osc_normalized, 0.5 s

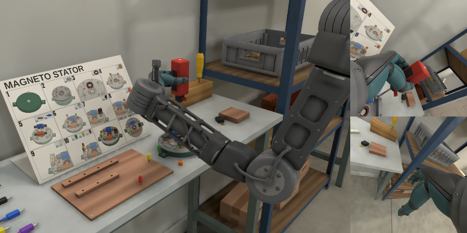R 384 -30 109, 0 0 -100, 100 0 0, 86, tips 15 -4 125, 24 97 125, 6 98 125, -10 40 66. L 469 456 217, 38 -92 -11, -92 -39 7, 35, tips 12 -23 124, 21 -73 126, 5 -74 126, -12 -76 121. Base. Camera -473 733 529, 88 -25 -41, -27 -96 1

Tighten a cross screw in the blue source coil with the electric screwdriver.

[0.000, 0.000, 0.000, 0.000, 0.000, 0.000, -0.80, 0.000, 0.000, 0.000, 0.000, 0.000, 0.000, 0.000, 0.000, 0.000, 0.000, 0.000, 0.000, 0.001, 0.002, -0.026, 0.000, 0.000, 0.000, 0.57, 0.000, 0.000, 0.000, 0.000, 0.000, 0.000, 0.000, 0.000, 0.000, 0.000, 0.000, 0.000, 0.000, 0.000, 0.000]
